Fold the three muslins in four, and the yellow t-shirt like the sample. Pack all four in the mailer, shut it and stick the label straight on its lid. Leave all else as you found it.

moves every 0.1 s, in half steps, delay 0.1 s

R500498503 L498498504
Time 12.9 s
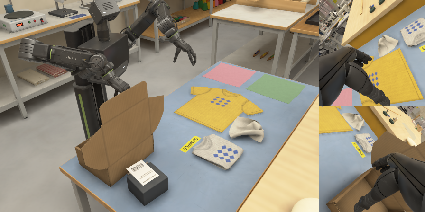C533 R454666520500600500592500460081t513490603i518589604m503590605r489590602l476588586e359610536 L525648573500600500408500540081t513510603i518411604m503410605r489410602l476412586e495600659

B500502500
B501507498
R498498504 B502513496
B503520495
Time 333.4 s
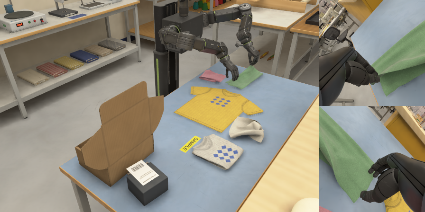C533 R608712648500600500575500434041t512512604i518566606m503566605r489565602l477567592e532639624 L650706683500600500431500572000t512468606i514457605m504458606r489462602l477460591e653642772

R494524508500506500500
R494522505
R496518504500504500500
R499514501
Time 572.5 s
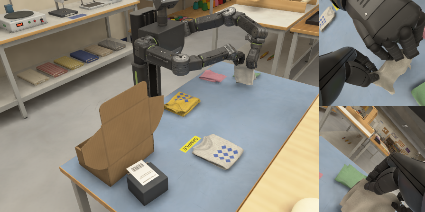C533 R614686646525593528561463570000t511530605i516542605m503542606r489538602l477540592e522657588 L630686632525593528561462570000t514465604i518453605m504457606r490461602l477459592e609631703

L497498497
hold
hold
hold
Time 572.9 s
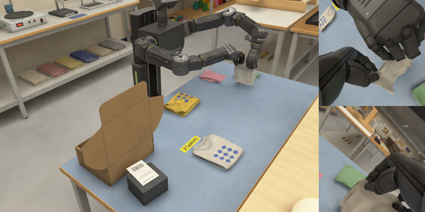C533 R614686646525593528561463570000t511530605i516542605m503542606r489538602l477540592e522657588 L630686631525593528561462570000t514465604i518453605m504457606r490461602l477459592e609631702

R496498501
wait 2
R470512471 L471512472
R445526442e442518456 L447526443
R429544421 L430544423
R428556420 L429556421e475524430
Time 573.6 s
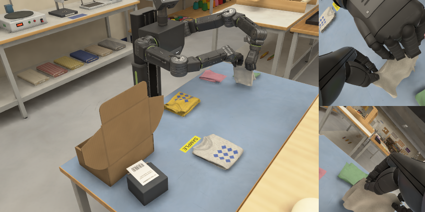C533 R610688642525593528561463570000t511530605i516542605m503542606r489538602l477540592e517659584 L627688627524593528561463570000t514465604i518453605m504457606r490461602l477459592e608632699

R433570428 L436568429
R438576434 L438576434
R440580436 L440578436
R440578433e434546482 L440578436
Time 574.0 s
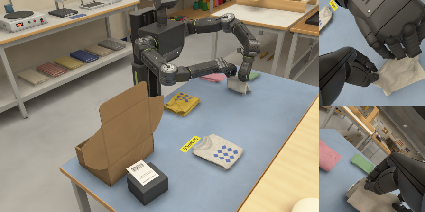C533 R598699628525593528561462570000t511530605i516542605m503542606r489538602l477540592e503667577 L615700613525593529561462570000t514464604i518453605m504457606r490461602l477459592e603637686

R439578431e435542487 L438576434
R441572437e442538491 L441572437
R459548456 L459550456
R479522481
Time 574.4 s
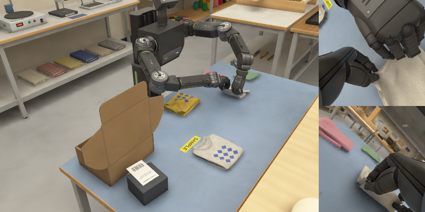C533 R587714616525593528561462570000t511530605i516542605m503542606r489538602l477540592e491675574 L604714601524593529561462570000t514464604i518453605m504457606r490461602l477459592e596646674

hold
hold
hold
hold
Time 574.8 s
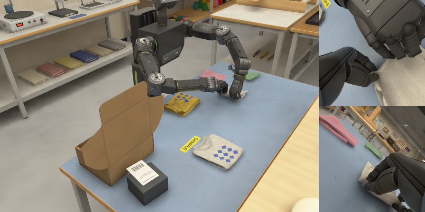C533 R584717613525593528561462570000t511530605i516542605m503542606r489538602l477540592e488676573 L602717598525593529561462570000t514464604i518453605m504457606r490461602l477459592e594649671

hold
hold
R503498503 L501498504
hold
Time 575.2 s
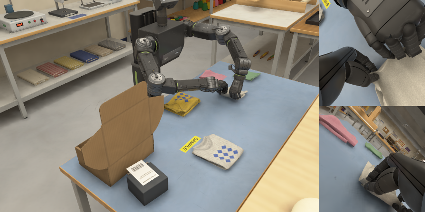C533 R584717613525593528561462570000t511530605i516542605m503542606r489538602l477540592e488676573 L602717598525593528561462570000t514464604i518453605m504457606r490461602l477459592e594649671

hold
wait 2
R496500501494500505500t504521492i501490496m501493497r500501500l500501500 L496500501494500505500t500484493m500505497r500499500l499499500
R494500497488498508500t503511496i501498499m500501499r499507501l498507501 L493500498490500510500t499494497i499502499m500498499r499493501l498493501
R493500496485498511500t502496499i501512501m500514501r499516501l498516501 L492498497485500511500t499509500i499492500m500488500r499485501l498486501
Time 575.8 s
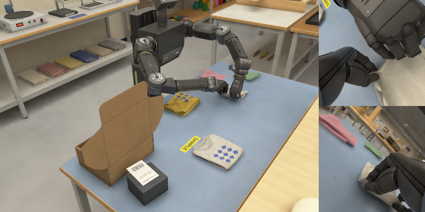C533 R585717613524593528561463570000t511530605i516542605m503542606r489538602l477540592e489676573 L602717598524593528561463570000t514464604i518453605m504457606r490461602l477459592e595649672

R493498496485500511500t501488499i500519500m500518499r499520501l500520500 L493498496485500511500t498518501i500486500m500482500r500483500l500483500
R493498496487500512500t500484500i500517499r501513499 L493498496485500511500t499520501i500486500m500486500l501485499
R492498494487500512500t500490501m500509499r501507499 L492498494487500512500t499512500i500492500m500492500r501491500e507510510
R492498494487500512500t500496500i500503500m500504500r501505499l501504499 L492498494487500512500t500504500i500498500l501495499e507512507
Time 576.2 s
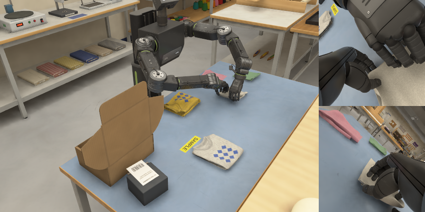C533 R583717612517597520563474573025t513521604i518558605m503558605r489557603l476559593e490672573 L600717597517597520563474573025t513479604i518440605m503441605r489443602l476441592e597651675

R492498494485500511500 L492498494485500511500e508510509
R492498494485500511500 L492498494485500511500
R492498494487500509500 L493498496487500509500
L493500498493500507500
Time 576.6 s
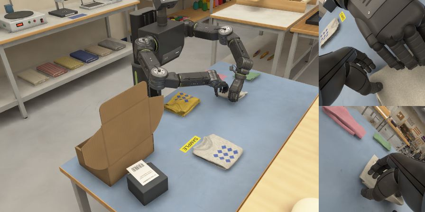C533 R582717610510599511565485575032t513517604i518561605m503562605r490562602l477563592e492667572 L599717595510599511565485575032t513483604i518438605m503438605r490439602l477436591e599652677

R497498500496500504500 L497498500496500504500
R499498501
hold
L498500504
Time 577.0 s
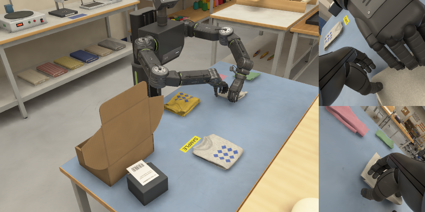C533 R581717609507599508565490575032t513517604i518561605m503562605r490562602l477563592e493666572 L598717594507599508565490575032t513483604i518438605m503438605r490438602l477436591e600653678

hold
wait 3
R499486499496502504500 L499486499496498504500
R496474496491504508500 L496474496491496508500
R494458497490508510500 L497458497488492511500
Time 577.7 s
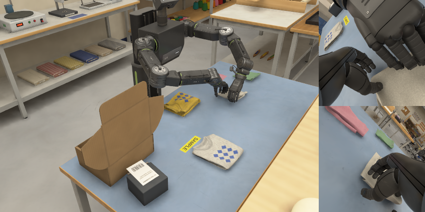C533 R581716609506600507565491575032t513517604i518561605m503562605r490562602l477563592e493665572 L598716594506600507565491575032t513483604i518438605m503438605r490438602l477436591e600653678

R494450500490512510500e506454497 L499450501488488511500
R497454503493522507500e503454497 L504454510493480507500
R497464503496532504500 L509464519496472504500
R496472504499540501500 L517470530499466501500e521454546
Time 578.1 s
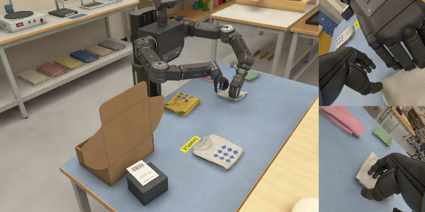C533 R580709608501600501571499570032t513517604i518561605m503562605r490562602l477563592e493657572 L598709593500600501560499580032t513483604i518438605m503438605r490438602l477436591e603650682

R493472507500542500500 L524472543500464500500
R493470510500540500500 L531470556500462500500
R491470511500540500500 L537470566500464500500
R493468512500538500500 L542468571500466500500
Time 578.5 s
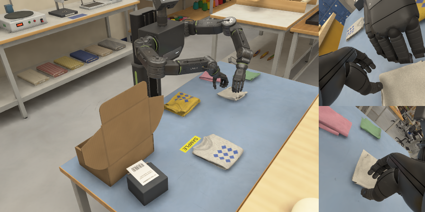C533 R579704609500600500587500550032t513517604i518561605m503562605r490562602l477563592e490651571 L602704600500600500540500591032t513483604i518438605m503438605r490438602l477436591e607641692

R490468512500538500500 L543468575500468500500e512450571
R490470512500536500500 L544468576500468500500
R490470512500534500500 L544470576500470500500
R490470512500532500500 L544470576503472500500e506478574
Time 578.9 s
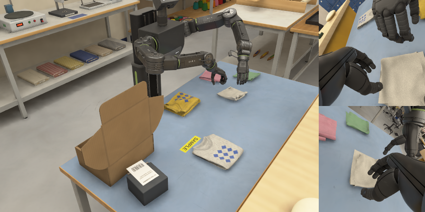C533 R578698610500600500596500528032t513517604i518561605m503562605r490562602l477563592e489646571 L610698613500600499520501598032t513483604i518438605m503438605r490438602l477436591e610631706

R490470512500530500500 L543472575503474500500e509496577
R491472511500526500500 L542472571503476500500e507504575
R493476510500524500500 L538474563500478500500e506510568
R494480508500520500500 L531480553500482500500e505514555
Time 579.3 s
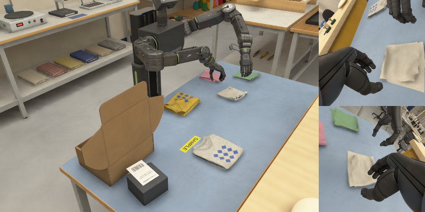C533 R576693612500600500600500509032t513517604i518561605m503562605r490562602l477563592e488642571 L618693626500600500503500600032t513483604i518438605m503438605r490438602l477436591e611629721

R493484507501516501500 L523484539500486500500
L512490524
R497496503500504500500 L504494510
hold
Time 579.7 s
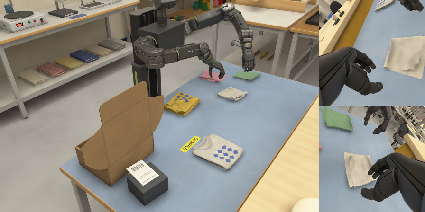C533 R575690614500600500600500499032t513517604i518561605m503562605r490562602l477563592e489640572 L623690634500600499494501600032t513483604i518438605m503438605r490438602l477436591e612630730

hold
R497498500
hold
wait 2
R497500500
